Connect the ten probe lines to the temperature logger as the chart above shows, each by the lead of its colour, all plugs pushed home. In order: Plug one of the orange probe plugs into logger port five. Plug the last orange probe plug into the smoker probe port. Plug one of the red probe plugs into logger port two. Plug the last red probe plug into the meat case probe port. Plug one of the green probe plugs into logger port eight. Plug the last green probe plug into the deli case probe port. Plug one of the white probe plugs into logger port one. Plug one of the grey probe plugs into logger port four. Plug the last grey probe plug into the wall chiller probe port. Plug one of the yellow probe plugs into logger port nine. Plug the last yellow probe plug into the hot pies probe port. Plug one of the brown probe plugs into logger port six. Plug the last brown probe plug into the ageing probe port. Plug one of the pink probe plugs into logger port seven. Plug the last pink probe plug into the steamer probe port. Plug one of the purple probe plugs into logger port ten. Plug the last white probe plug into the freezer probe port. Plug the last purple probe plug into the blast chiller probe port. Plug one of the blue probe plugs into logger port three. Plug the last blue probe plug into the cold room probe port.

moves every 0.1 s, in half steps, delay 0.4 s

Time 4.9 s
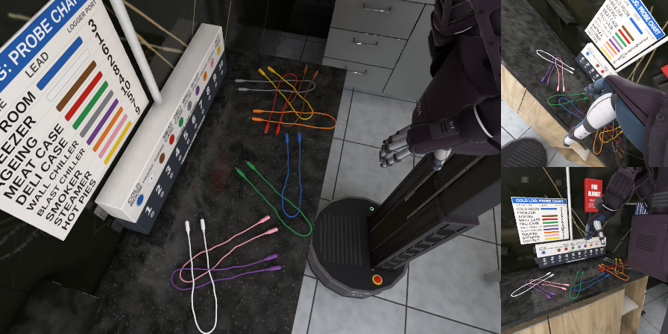C560 R572635326500600500401500513081t513490603i518589604m503590605r489590602l476588586e581564384

hold
R485506512e504494514
R464514531498498500500e510484533
R440520552492496501500e498484557
R424524567488494502500e468498579
R415528576488492502500e444518592
R413530576488490502500
R413530576486490502500e440540607
R415532574486492502500e446550612
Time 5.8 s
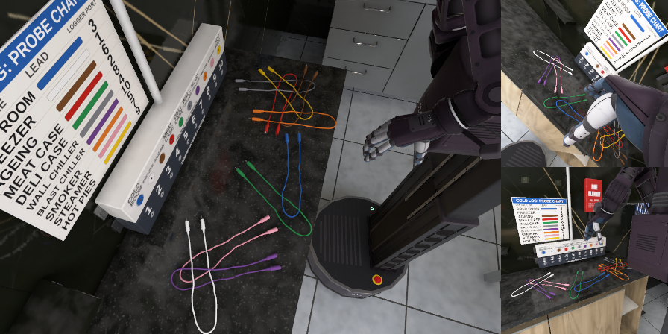C560 R564638333500600497401500511081t513490603i518589604m503590605r489590602l476588586e581562390

R417532576486492500500e459556614
R422530579488492500500
R429528586488492502500
R440528593488492502500
R455526601486492502500e529562623
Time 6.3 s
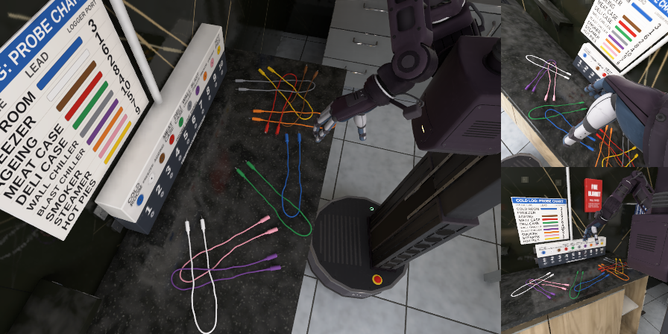C560 R542646352500599485400500502081t513490603i518589604m503590605r489590602l476588586e567570416

R468524607486492500500e549560623
R485522611486492500500e568560618
R497520613488492500500e582566612
R507516614488492500500e593586609
R513514611488492500500e601590593
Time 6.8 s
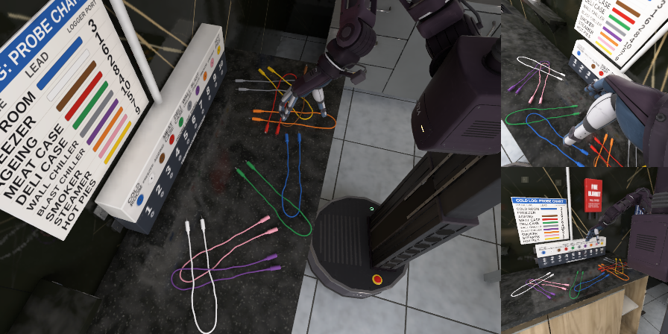C560 R526653375502596473400500495081t513490603i518589604m503590605r489590602l476588586e565586446

R512514605488492500500e598588572
R511514595490492499500e587574549
R509512580494494499500e569556531
R509508563
R506506542
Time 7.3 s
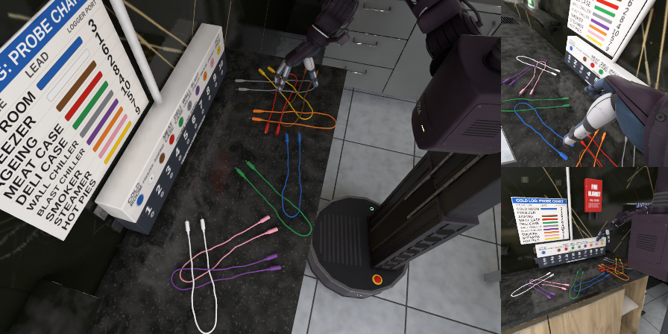C560 R526658405505592462401500487081t513490603i518589604m503590605r489590602l476588586e586605474

hold
hold
hold
hold
hold
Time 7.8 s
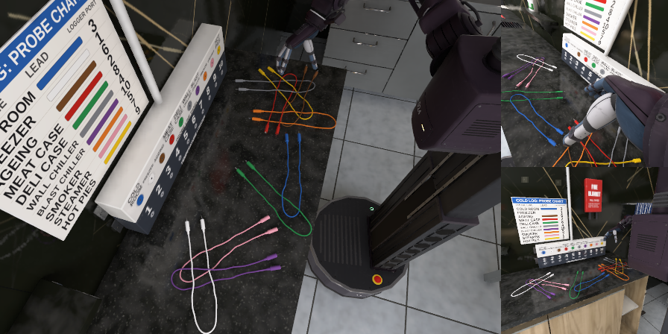C560 R528661422507590458401500484081t513490603i518589604m503590605r489590602l476588586e603618483

hold
hold
hold
R499498496
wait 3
R501504496
R501516496e502518500
R501534496e502536500
R500548498e502552500
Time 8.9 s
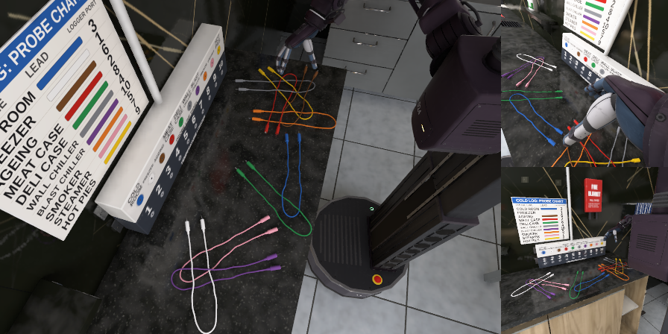C560 R528660422507591458401500484081t513490603i518589604m503590605r489590602l476588586e603618483

R500556498e502554502
R500558498e502552502
R502550498e502548500
R502548498e502548500
R502548498e502550500
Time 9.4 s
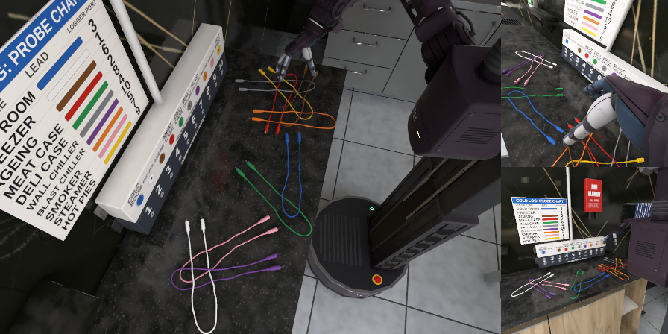C560 R528668421507591458401500484081t513490603i518589604m503590605r489590602l476588586e603624483

R500542498e502548500
R499528496e502540500
R499512496
hold
hold
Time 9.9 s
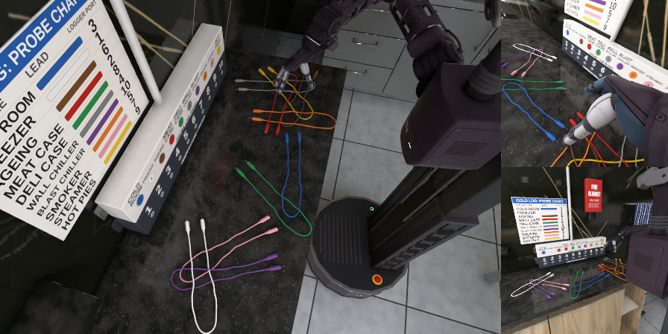C560 R528681421507591458401500484081t513490603i518589604m503590605r489590602l476588586e603637483

hold
hold
E499503
E495521
E489551
E483579
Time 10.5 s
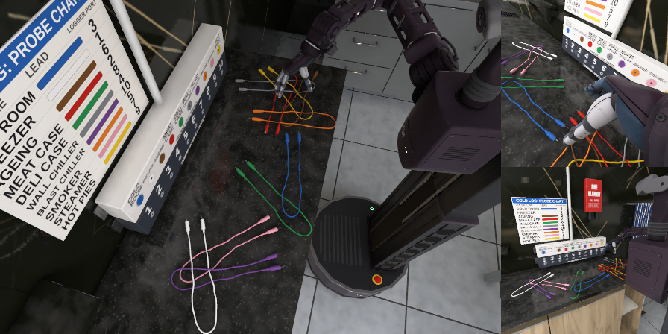C560 R528684421507591458401500484081t513490603i518589604m503590605r489590602l476588586e603641482

E480592
E482583
E488555
hold
hold
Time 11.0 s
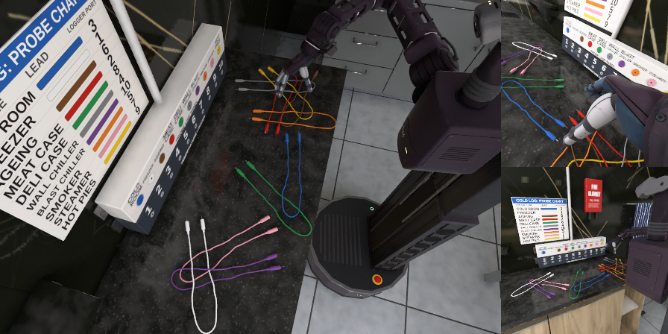C560 R528684421507591458401500484081t513490603i518589604m503590605r489590602l476588586e603641482

hold
hold
hold
hold
hold
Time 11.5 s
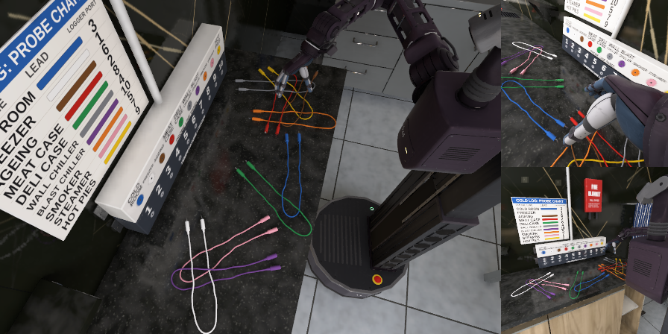C560 R528684421507591458401500484081t513490603i518589604m503590605r489590602l476588586e603641482

Ri499500500m500493500r500498500
Ri497500500m500474495r500479500l501492504
Ri496500500m501456478r501454487l503466504
Ri496500500m502458461r502451465l506448486
Rm501476464r502469455l505457464
Rm501492480r501491470l503480464
Rm500498493r500499487
Rm500499498
B500501501
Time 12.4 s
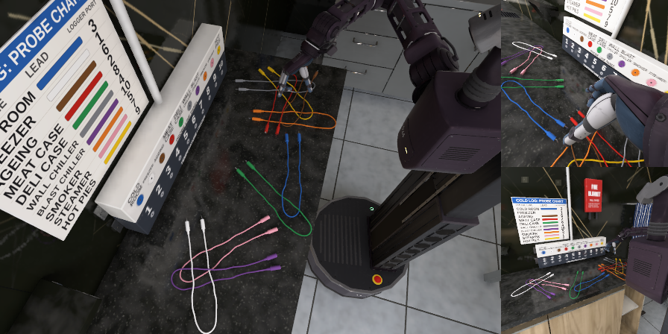C560 R528684421507591458401500484064t513490603i514589604m504545583r490544588l479552589e603641482

Rr500500499l501500498 B500507504
B499519510
B498532517
Rl500500499 B497544525
B496554530
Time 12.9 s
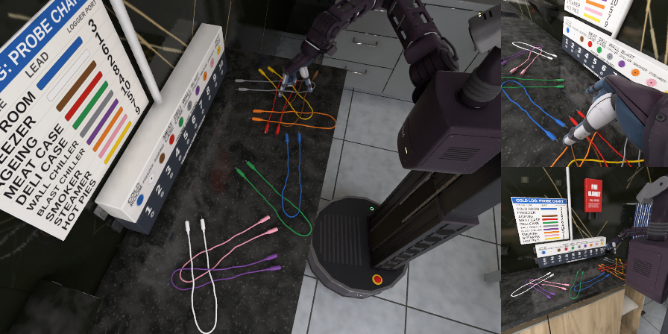C560 R528684421507591458401500484060t513489603i513588604m505536562r491534557l482532553e603641482

B496560534
Rl500501499 B496565536
B495568538
B495567537
B495564536
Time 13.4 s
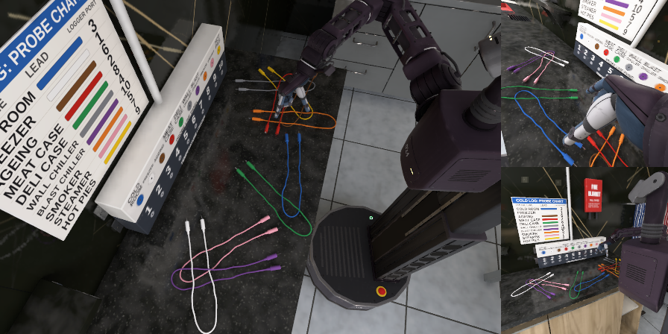C560 R523684396510591459403500477060t513489603i513588604m505536562r491534556l482532551e593641463

B496557532
B496549528
B498538522
B499527515
B500513507
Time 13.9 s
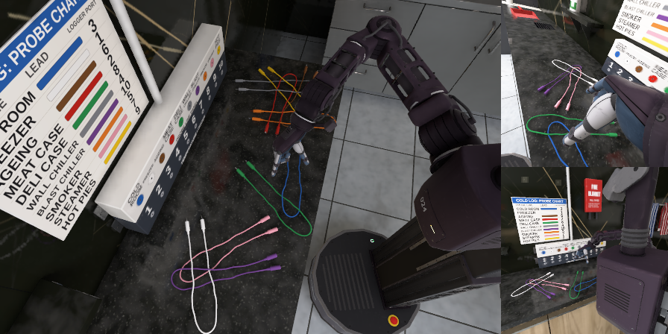C560 R519684348515591461406500465060t513489603i513588604m505536562r491534556l482533550e580641424

hold
hold
hold
hold
hold
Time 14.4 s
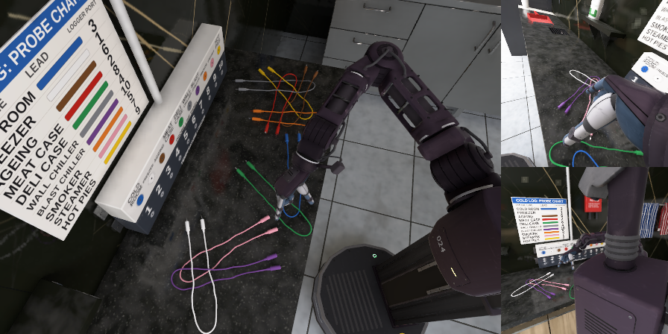C560 R520684323518591462409500458060t513489603i513588604m505536562r491534556l482533550e576642402

R499506524500504500500t500507501i500494500
R498514556500510500500t500511498i500488494
R499518572500522500500t500512494i500487491
R499516568500532500500t500512488i500489487
R500514562500538500500t500511489i501490492
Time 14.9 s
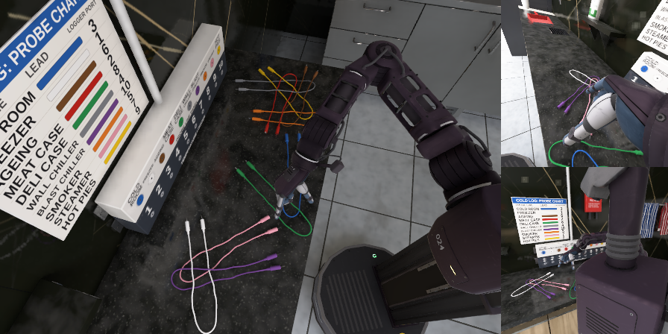C560 R520684324518591462409500458060t513489603i513588604m505536562r491534556l482533550e575641402

R498514558502540500500t501512493i501490496
R498516558502540500500t501511497i501490499
R498516562502540500500t501507499i501495500
R498516562500540500500t500503499i500495500
R498514560500538500500
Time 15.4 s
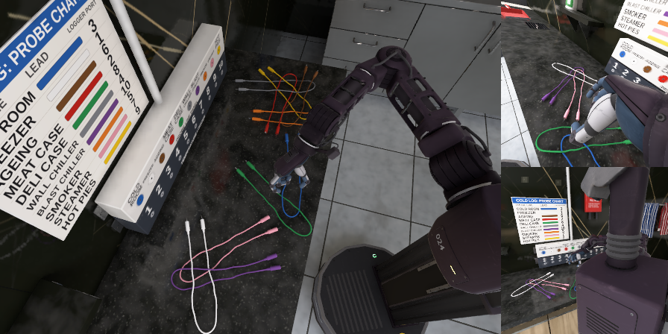C560 R519688339509590458402500478032t513508594i513568592m505536562r491534556l482533550e587650408

R498516560502540500500i500498500
R498516560502540500500t500502500
R498516558500540500500t500503500
R498514560500540500500t500503499i500496498r500500499
R498514560502540500500t500502500i500499500r500499500
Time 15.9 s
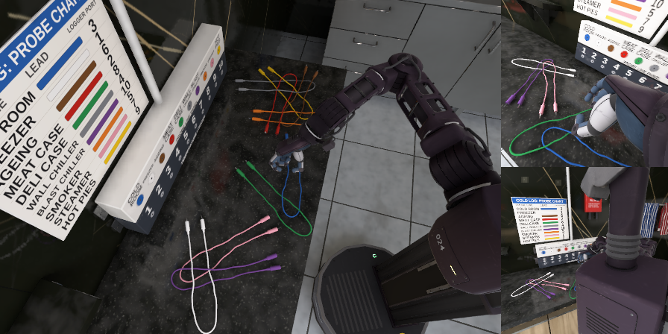C560 R517692355495590458401500513016t514518590i514558592m505536562r491534556l482533550e598658410

R498516560502540500500i500501500
R498516560502540500500e514514499
R498514560500540500500
R496514560500540500500r500501500
R498516558502540500500
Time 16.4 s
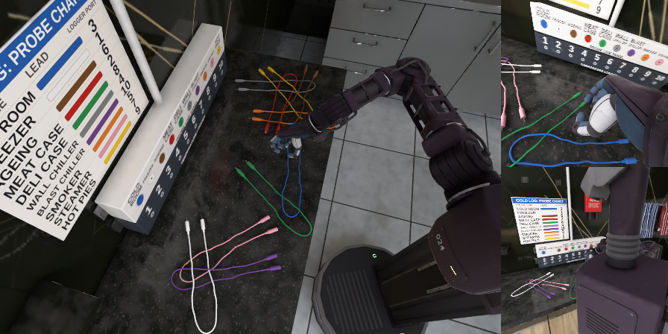C560 R516696371480591462411500546012t514521590i515555591m505536562r491534555l482533550e605661410

R496516558502540500500
R496514558500540500500
R498514560500540500500e490482502
R498514560500540500500e488480502
R498516558502540500500
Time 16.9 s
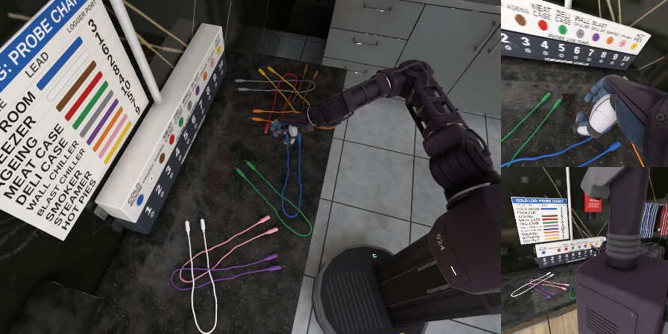C560 R515700388468591472433500574012t514522590i514558591m505536562r491534556l482533550e607663410

R496514558502540500500
R498516560500540498500
R496514560500540500500
R498514560502540500500
R496514558502540500500
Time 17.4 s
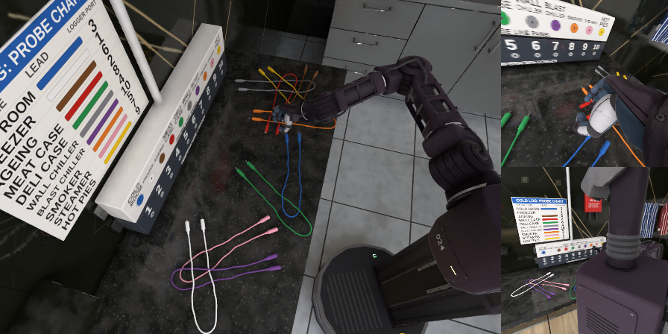C560 R514703404460590484462500593012t514522590i514558591m505536562r491534556l482533550e605660411

R498516558500540500500
R496516556500538500500
R498518556502534500500
R496520556502530500500
R498526548500518500500
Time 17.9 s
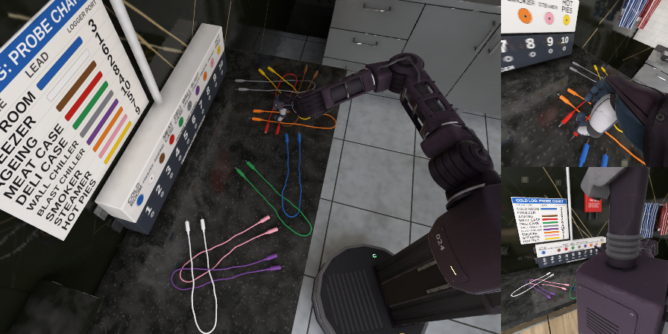C560 R513708420458591499496500600012t514522590i514558591m505536562r491534556l482533550e598657410

R499528536500508500500
R501518520
hold
hold
hold
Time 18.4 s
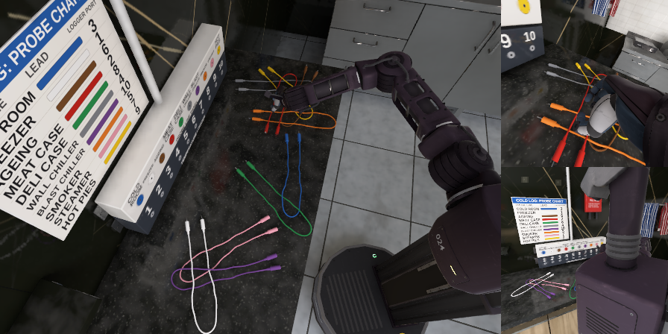C560 R512713435459591510523500597012t514522590i514558591m505536562r491534556l482533550e590655409

hold
R476510487500496500500
R453520478500494498500
R439534472500492498500
R441546472500490500500
R463552481
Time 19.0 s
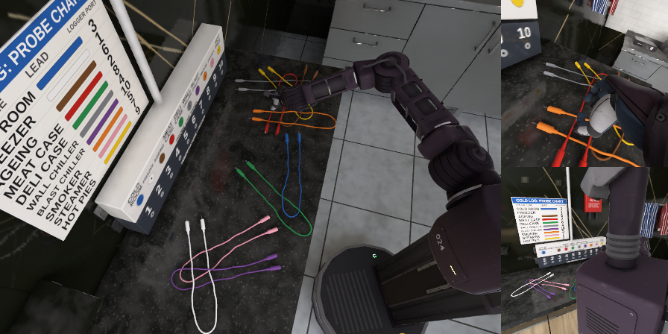C560 R512716437459591510524500597012t514522590i514558591m505536562r491534556l482533550e589655408

R484552489
R498540496
R502530498
R502514498
hold
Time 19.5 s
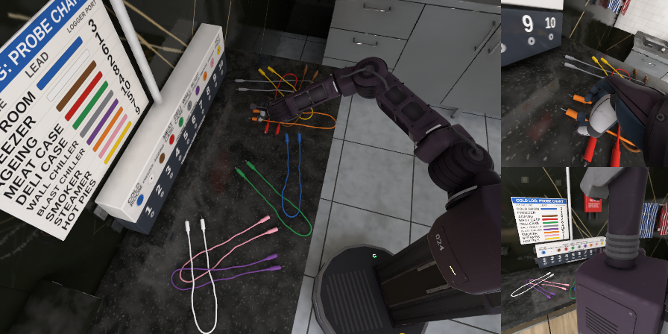C560 R499725432459591507518500598012t514522590i514558591m505536562r491534556l482533550e574655403

hold
Rt500499501
Ri500500501
hold
hold
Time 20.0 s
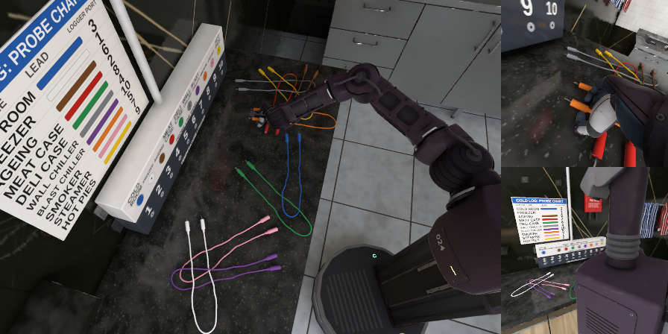C560 R499732432458591508518500598012t514522590i514557591m505536562r491534556l482533550e571657401

R500504498t500498501
R500508498i499500501
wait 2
R500506498500500498500
R500504498
Ri499501501
Rt499498501
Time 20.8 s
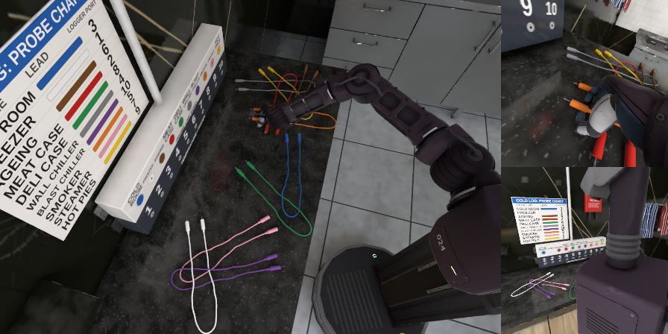C560 R499732432458590508518500598012t515522590i514557591m505536562r491534556l482533550e571657401

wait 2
Rt500509501i500496501
hold
Rt500506500i501495500
Rt499500500i501495500
Rt499499500i500495500
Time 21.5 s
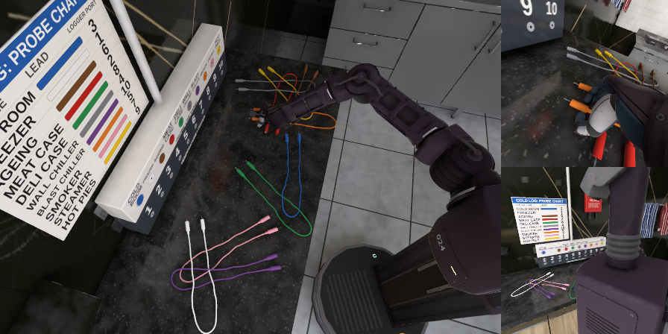C560 R499732432459591508518500598012t514522590i514557591m505536562r491534556l482533550e571657401

Rt499500500
Rt500501498i501497498r500500499
Rt501510494i502490493m500500498r500500498l500500498
Rt502518489i504483488m500500497r500500497
Rt502518490l501500498
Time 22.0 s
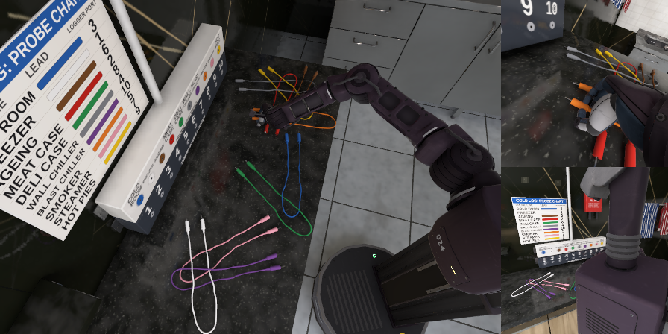C560 R499732432459591508518500598003t515527590i515550592m505536562r491534556l482533550e571657401

Rt502519490i504483490m500500497r500500498l501501498
Rr500500498
Rt502517491i504484491m500500497r500500498l500500498
Rt501515492i503485491r500500498l500500498
Rt501514493i503487493m500500497r500500498
